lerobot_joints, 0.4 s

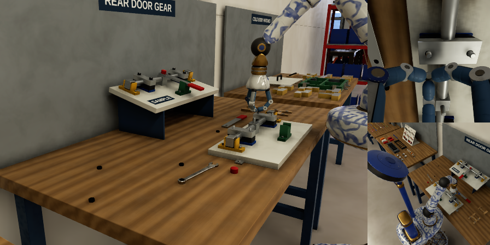R joints 1 32 17 110 -13 40 -125, 488 100 82, 1 1 -100, -86 51 0, 10, tips 0 -13 133, 12 6 132, -11 6 133. Torso joints 579. Base. Camera 87 1317 376, 50 -82 -26, -85 -52 0
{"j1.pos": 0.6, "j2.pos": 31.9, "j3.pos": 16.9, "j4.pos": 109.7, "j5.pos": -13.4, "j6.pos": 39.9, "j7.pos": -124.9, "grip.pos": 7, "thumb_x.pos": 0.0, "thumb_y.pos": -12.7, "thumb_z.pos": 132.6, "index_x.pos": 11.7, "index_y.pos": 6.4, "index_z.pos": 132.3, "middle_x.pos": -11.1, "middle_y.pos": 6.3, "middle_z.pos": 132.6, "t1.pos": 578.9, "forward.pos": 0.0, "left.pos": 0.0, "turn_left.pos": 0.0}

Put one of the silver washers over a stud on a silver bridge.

{"j1.pos": 1.4, "j2.pos": 31.8, "j3.pos": 16.9, "j4.pos": 109.9, "j5.pos": -13.5, "j6.pos": 39.8, "j7.pos": -125.7, "grip.pos": 0, "thumb_x.pos": 0.0, "thumb_y.pos": -9.2, "thumb_z.pos": 130.3, "index_x.pos": 7.4, "index_y.pos": 3.8, "index_z.pos": 129.1, "middle_x.pos": -6.4, "middle_y.pos": 3.5, "middle_z.pos": 129.3, "t1.pos": 578.9, "forward.pos": 0.0, "left.pos": 0.0, "turn_left.pos": 0.0}
